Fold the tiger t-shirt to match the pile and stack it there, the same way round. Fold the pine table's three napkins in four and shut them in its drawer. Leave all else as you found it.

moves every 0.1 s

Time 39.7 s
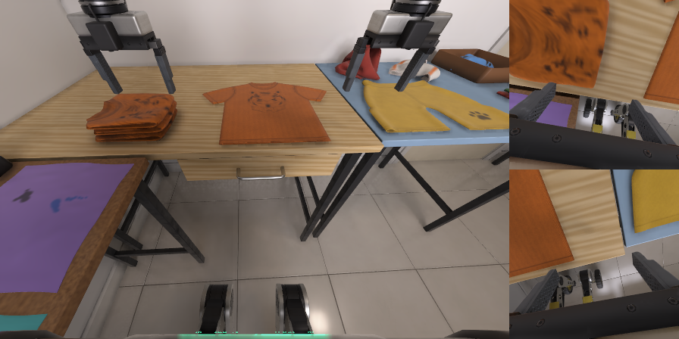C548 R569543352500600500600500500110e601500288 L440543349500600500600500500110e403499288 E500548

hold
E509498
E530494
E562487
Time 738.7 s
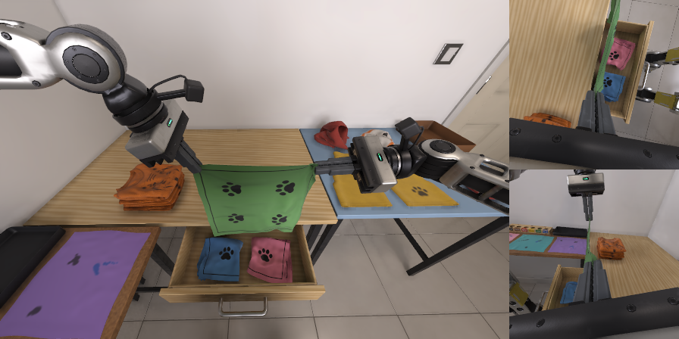C541 R534561321402517507501467594002e626549256 L471561320531594517501517402002e392501276 E500542

R501508496 L500507496
R501509497 L500508497
R501510497 L500510497
R501512498 L500512498
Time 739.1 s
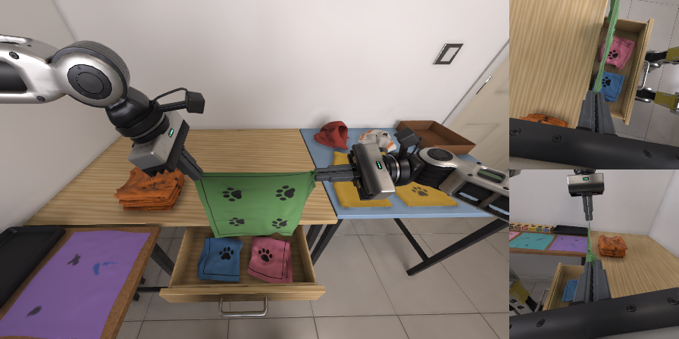C541 R534565320402517507501467594002e626549255 L471565319531594517501517402002e391503276 E500542

R501513498 L500513498e501501502
R501515498e498509498 L500515498
R501514499 L500514499
R500509500 L500509499
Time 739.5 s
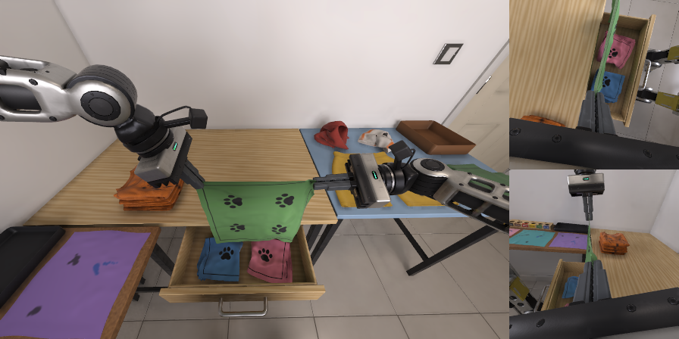C541 R535571319402517507501467594002e626552254 L471571318531594517501517402002e391504277 E500542

hold
hold
hold
hold
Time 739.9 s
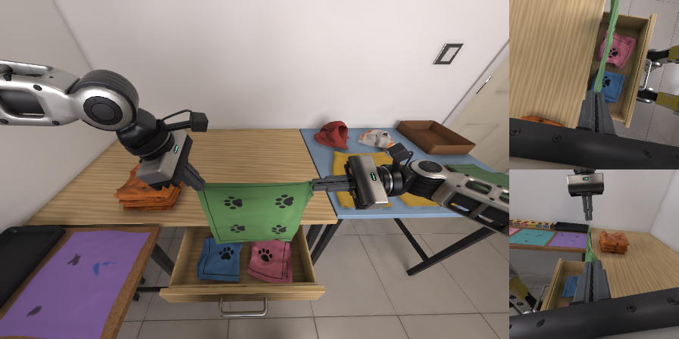C541 R535572319402517507501467594002e626553254 L471571318531594517501517402002e391504277 E500542

hold
hold
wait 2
R500502508502501499500 L499502509501500500500
R500503517503502498500 L499503518
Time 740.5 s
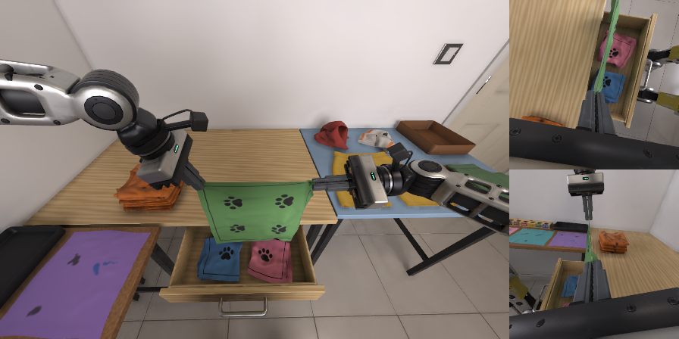C541 R535572321402518508501466594002e625553255 L471572320531593518501518402002e391505278 E500542

R499504521503502498500 L499504521501500500500
R499504521503502499500 L500504520502500500500
R500504520504503499500 L500504520502500500500e507500508
R500504521504503498500 L499504521502500500500
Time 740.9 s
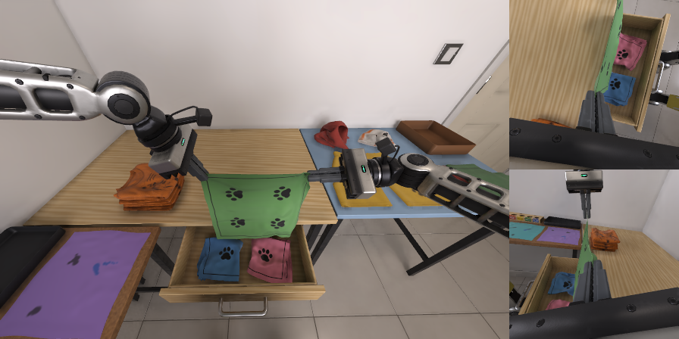C541 R534574330403519512504461592002e622557260 L471573329531593519501520402002e394506281 E500542

R500505521503503498500 L499505520502500500500
R499506520503503498500 L499505520502500500500
R499505520504503498500 L499504520
R499505520504503498500 L500505520502500500500
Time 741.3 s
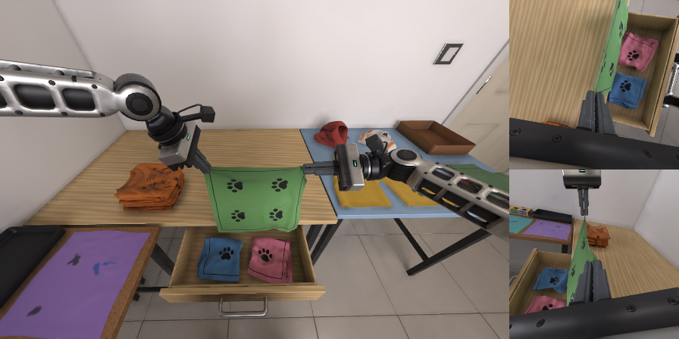C541 R534576338404521517506456590002e619560265 L471576338531593521501522402002e396507285 E500542

R500505520504502498500e493502512 L500506521
R500505520503502498500 L499506521502500500500
R499506520503503498500 L500506520502500500500e508501508
R499506520504503498500 L500506520502500500500
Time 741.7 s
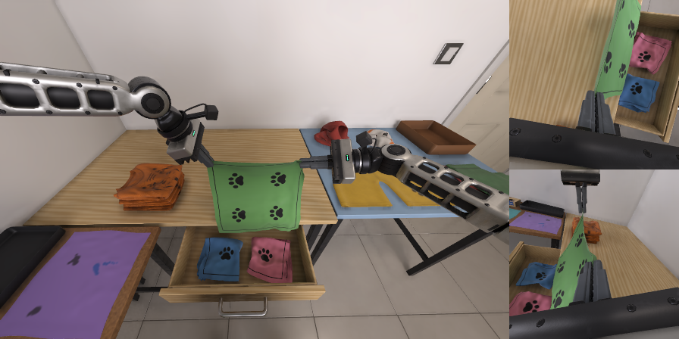C541 R534578347405523522508451587002e615561270 L471578347531592524501525403002e400509289 E500542

R500506521505503497500 L499506520503500501500
R500507521505504496500 L499506521503500500500
R500507521505505496500 L500506521503500500500
R500508521506505496500 L500508521503500500500
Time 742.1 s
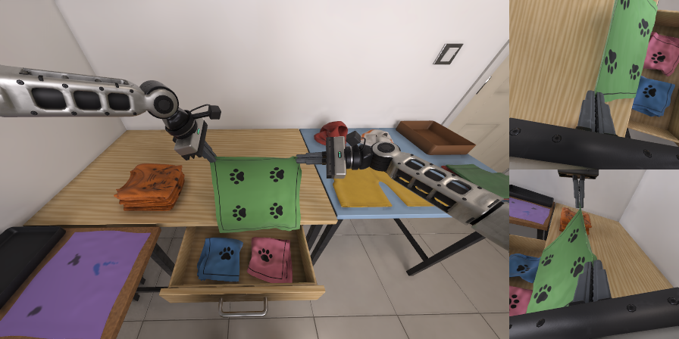C541 R534581357408526528510445583002e612563274 L470581356531591527501528404002e403512292 E500542

R499508521506504495500 L500508521504500500500
R499508521505504495500 L499508521504500500500
R500508521505504496500 L499508521504500500500
R500509520506504496500e493500509 L500508520504500500500e510505508
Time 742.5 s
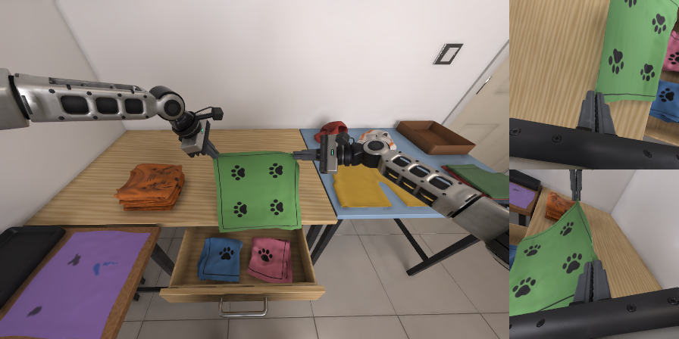C541 R533585366411529536511437577002e607565278 L470585365531590532501533406002e407516296 E500542

R500508520506505495500e493499508 L500508519503500500500
R500508519506505495500e492501507 L500508519503500500500
R500508518505504496500 L499509518503500500500
R500509517503503496500 L500509517503500500500
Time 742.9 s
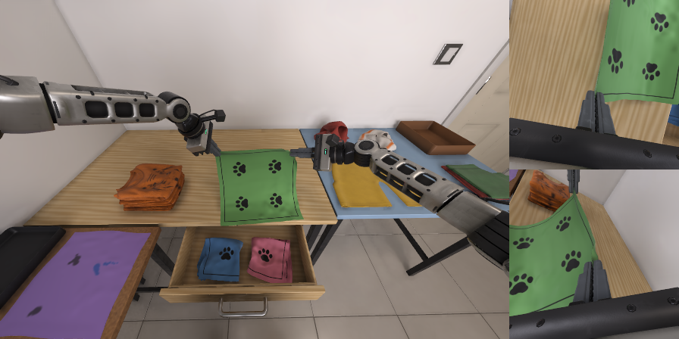C541 R533589374416532544511430571002e603565282 L470589373531588536501537407002e411519299 E500542

R500508516503503496500 L500508517504499500500
R500509515504503496500 L500508516504500501500
R500509515504503496500 L499509515503500501500
R500509516503503496500 L499509515503500500500
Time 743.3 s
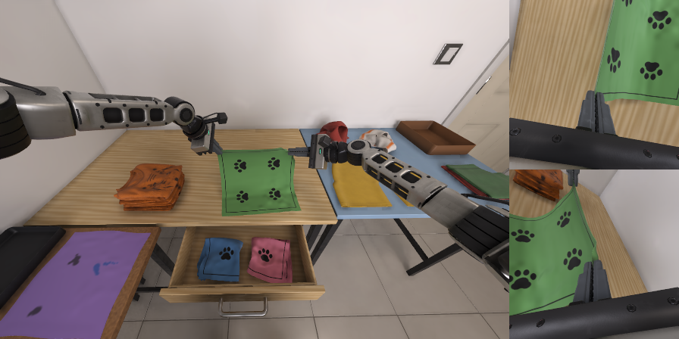C541 R533593381420534549509426567002e599566286 L470593380530587540501542409002e414523302 E500542

R500509515503503496500 L500509515503500500500
R500509514503503496500 L500509515503500500500
R500509514503503496500 L500509514503500500500
R500509513503503496500 L499509512503500500500
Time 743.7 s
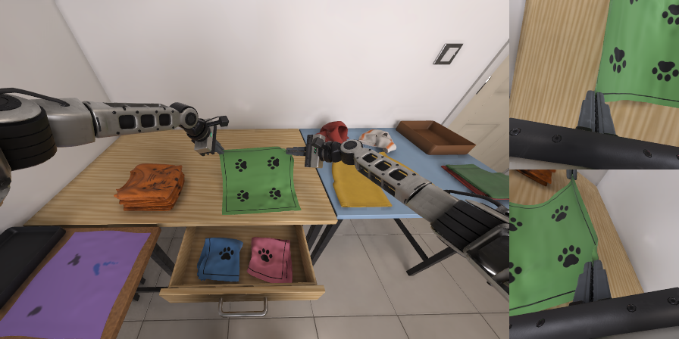C541 R533597387424537554508423563002e594567289 L470597387530585543501545411002e418529304 E500542

R501506507502502497500 L499505507
R500502502
L500500500
hold
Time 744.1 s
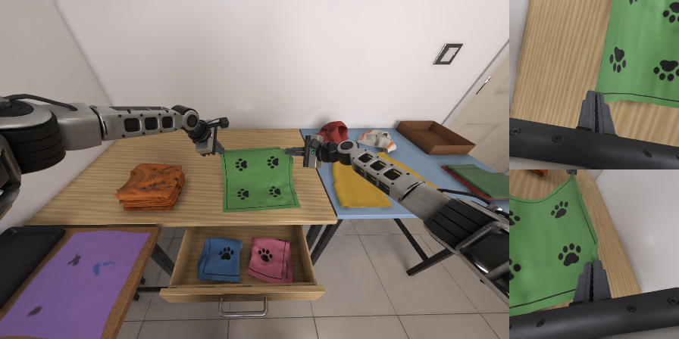C541 R533598389426538556507422562002e592567290 L470598389531584545501547412002e419530304 E500542

hold
hold
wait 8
R501500496501498499500 L500500495501500500500
R501501492501496497500 L501501489
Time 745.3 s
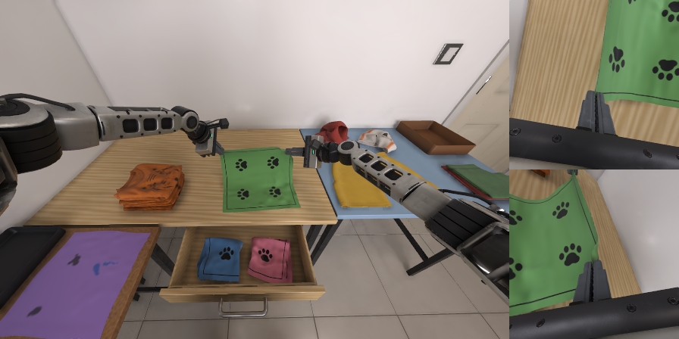C541 R533598388425538554504421561002e593567289 L470598387530584545501547412002e418530304 E500542

R501502490500495497500 L502501487502500500500e492489496
R501503491500494497500 L501502487
R501503491501494497500e505496499 L501503487501500500500
R501503491501495497500 L501504487502500500500
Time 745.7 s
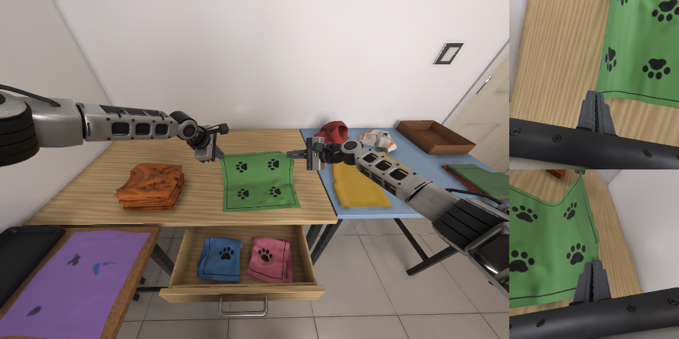C541 R534599384423541549496421561002e595566289 L471599381530583547501549413002e415526302 E500542

R501504490501494496500 L501504488
R501505489501492496500 L502505487502500500500e494497497
R501506489501492496500 L502506487503500500500e491503496
R502507490501492496500 L502507488503500500500
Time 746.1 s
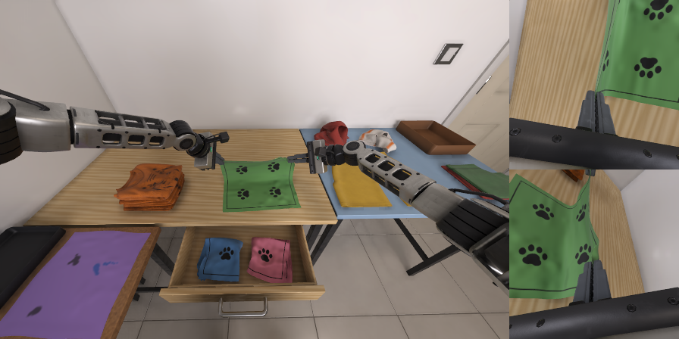C541 R534602379421545541485420558002e596565288 L471602376530581551501553415002e411525300 E500542

R502508490501492496500 L502508488503500500500
R502508490502492496500 L502508488503500500500
R502509489502492495500 L502509488502500500500
R502509489501492496500 L502510488502500500500
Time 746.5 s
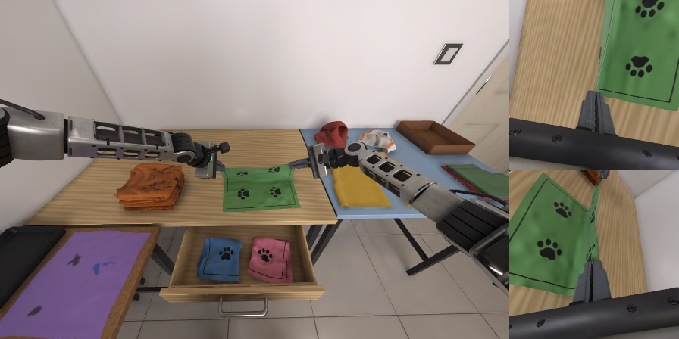C541 R535605375419550532472420554002e596566288 L472605370530579553501556417002e409526299 E500542

R502510490501492496500 L502510488503500500500
R502510490501492496500 L502510488503500500500
R501510489501492496500 L502510488503500500500
R502511489502492496500 L502510488503500500500
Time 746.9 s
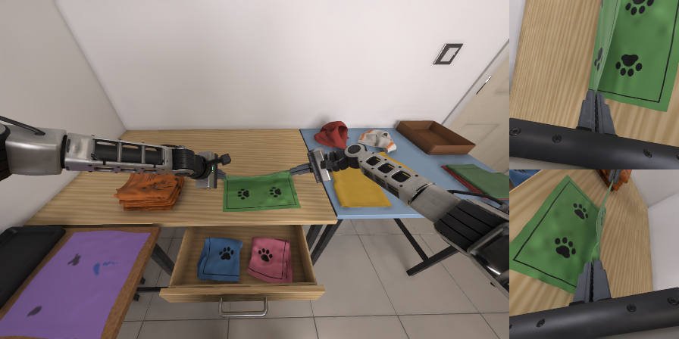C541 R536610370419554523462421548002e595566288 L473610365530576557501559420002e406531297 E500542

R502511489502492495500 L502510488503500500500
R501511489501492495500 L502511487502500500500
R501510489501492496500 L501511486503500500500
R501511488502492497500 L502512486503500500500
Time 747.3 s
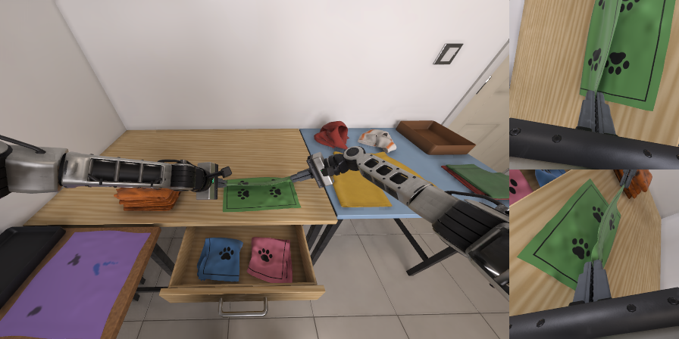C541 R536615365420558515451423541002e595566288 L474614359530574560501563422002e403538295 E500542

R502513487502492497500 L502513485503500500500
R502514486502492496500 L502514484503500500500
R502513486502492496500 L503514484504500500500
R502513487502492497500 L502513485504500500500
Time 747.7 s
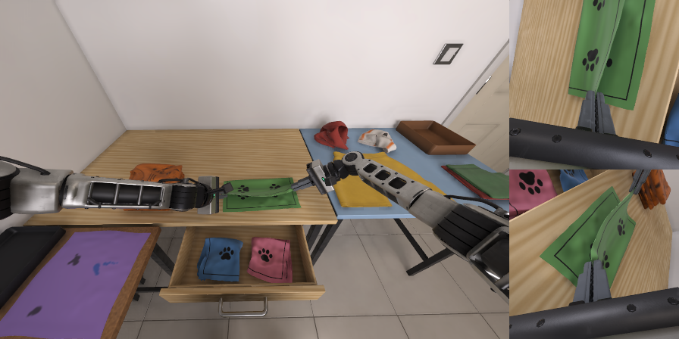C541 R537620359422562507443425532002e595568287 L475620352530571564501566425002e401545292 E500542

R501513488503492497500 L502513486503500500500
R501512489503492496500 L502512487503500500500
R502510490502492496500 L501510490503500500500e500511496
R502509492502492497500 L501509492503500500500e500508497
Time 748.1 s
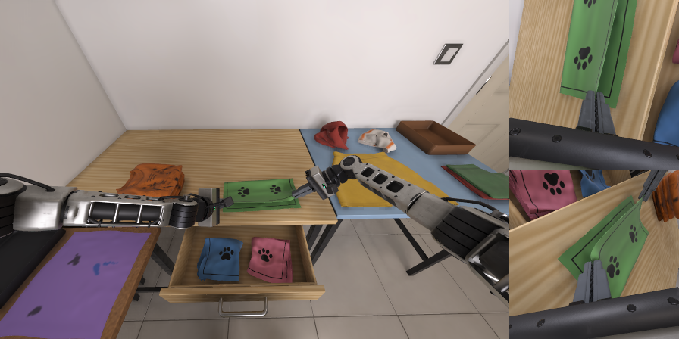C541 R538625355425566501436427522002e595569287 L475625347530568567501570428002e400552289 E500542

R501508494501495498500 L502508494
R501506496 L501506496
R501505497 L501504497
R501504498 L500503498
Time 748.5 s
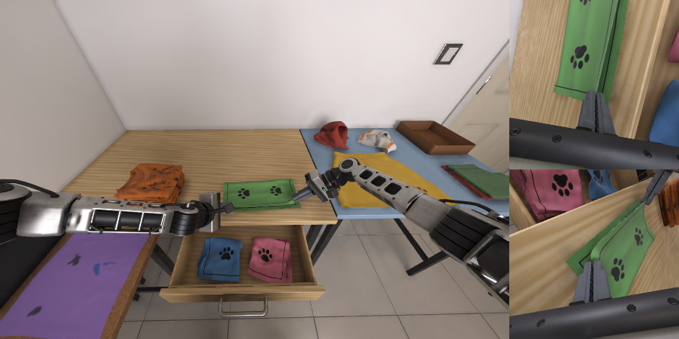C541 R538628353426567499434427520002e594569287 L476628345530568567501570429002e400554289 E500542

R500502499 L500502499
hold
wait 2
L500500499
R500500500500500500510 L500500498501500500510
